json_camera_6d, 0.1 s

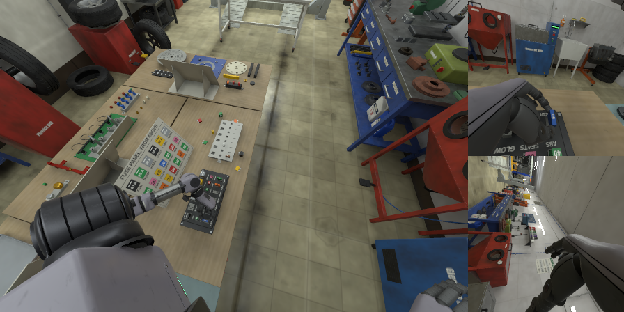R 507 361 364, 95 17 25, 19 -98 -4, 96, tips 15 -12 123, 26 105 124, 5 106 125, -16 106 122, -40 102 103. L -143 323 804, -15 94 29, -99 -15 -2, 13, tips 12 -27 124, 22 -64 125, 5 -45 62, -12 -43 56, -28 -41 51. Base. Camera 1763, 0 -49 -87
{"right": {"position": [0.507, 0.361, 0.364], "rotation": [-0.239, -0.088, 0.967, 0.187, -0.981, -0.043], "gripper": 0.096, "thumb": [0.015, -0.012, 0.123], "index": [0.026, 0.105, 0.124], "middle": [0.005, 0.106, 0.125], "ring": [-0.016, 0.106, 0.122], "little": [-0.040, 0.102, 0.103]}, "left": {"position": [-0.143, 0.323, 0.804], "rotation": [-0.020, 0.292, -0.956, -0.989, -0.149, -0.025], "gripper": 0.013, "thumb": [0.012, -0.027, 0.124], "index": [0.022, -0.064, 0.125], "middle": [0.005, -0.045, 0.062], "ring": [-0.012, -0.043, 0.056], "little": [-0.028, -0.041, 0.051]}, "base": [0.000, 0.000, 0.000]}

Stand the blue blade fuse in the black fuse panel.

{"right": {"position": [0.507, 0.361, 0.364], "rotation": [-0.239, -0.088, 0.967, 0.187, -0.981, -0.043], "gripper": 0.096, "thumb": [0.015, -0.012, 0.123], "index": [0.026, 0.105, 0.124], "middle": [0.005, 0.106, 0.125], "ring": [-0.016, 0.106, 0.122], "little": [-0.040, 0.102, 0.103]}, "left": {"position": [-0.144, 0.324, 0.806], "rotation": [-0.020, 0.293, -0.956, -0.988, -0.149, -0.025], "gripper": 0.000, "thumb": [0.017, -0.055, 0.114], "index": [0.020, -0.039, 0.114], "middle": [0.005, -0.045, 0.062], "ring": [-0.012, -0.043, 0.056], "little": [-0.028, -0.041, 0.051]}, "base": [0.000, 0.000, 0.000]}
